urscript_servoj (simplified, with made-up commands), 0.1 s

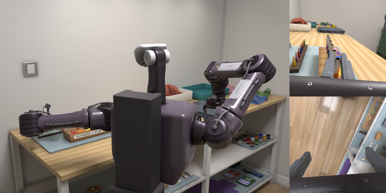R joints 142 25 -129 97 -72 44 153, 489 -149 141, 0 0 -100, 0 100 0, 110. L joints 91 131 -113 91 18 79 -94, 300 569 119, 78 -62 0, -62 -78 0, 11. Torso joints 583. Base. Camera -923 -394 621, 88 40 -24, 41 -91 0
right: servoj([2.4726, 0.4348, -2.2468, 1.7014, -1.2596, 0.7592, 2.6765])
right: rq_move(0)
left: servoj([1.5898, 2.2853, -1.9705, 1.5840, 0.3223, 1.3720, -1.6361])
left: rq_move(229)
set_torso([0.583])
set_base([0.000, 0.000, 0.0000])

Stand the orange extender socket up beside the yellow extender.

left: servoj([1.5868, 2.2860, -1.9696, 1.5857, 0.3221, 1.3709, -1.6362])
left: rq_move(199)
